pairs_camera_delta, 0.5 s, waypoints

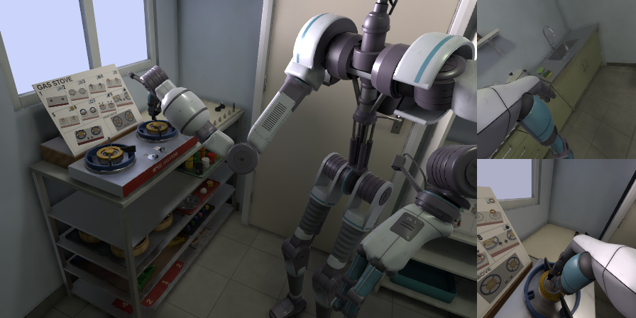R -382 -216 1431, -40 68 61, 33 -51 79, 1, tips 21 46 153, 29 67 155, 7 68 154. L 233 227 567, -7 86 50, 81 -24 53, 119, tips 22 14 152, 30 -130 154, 6 -130 154. Base. Camera 755, 7 -86 -50

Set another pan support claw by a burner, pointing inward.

R: position x=-112 y=+57 z=-152 rotation rx=+1.5 ry=-19.4 rz=-10.7 grip=-1 thumb thumb_x=+3 thumb_y=+21 thumb_z=-8 index index_x=+0 index_y=-14 index_z=-6 middle middle_x=+0 middle_y=-6 middle_z=-3 | L: position x=+0 y=+0 z=+0 rotation rx=+0.0 ry=+0.0 rz=+0.1 | base forward=+0 left=+0 turn_left=+0.0
